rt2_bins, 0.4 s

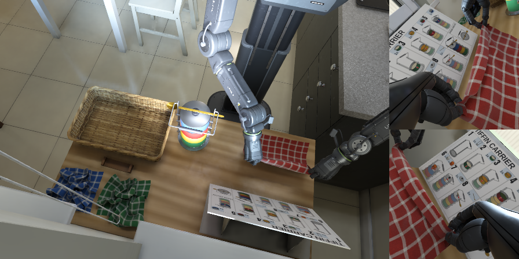R 469 13 118, 0 0 -100, 91 42 0, 0, tips 16 39 103, 20 50 106, 5 43 104, -8 36 47, -18 35 43. L 470 250 119, 0 0 -100, -76 64 0, 0, tips 13 -36 103, 20 -47 105, 5 -45 105, -8 -36 47, -18 -35 43. Base. Camera 842 -171 1069, -42 -5 -91, -22 97 4

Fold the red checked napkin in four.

0 146 128 116 128 128 128 255 128 128 128 128 128 128 128 128 128 128 128 128 128 128 128 147 128 115 128 128 128 255 128 128 128 128 128 128 128 128 128 128 128 128 128 128 128 128 128 128
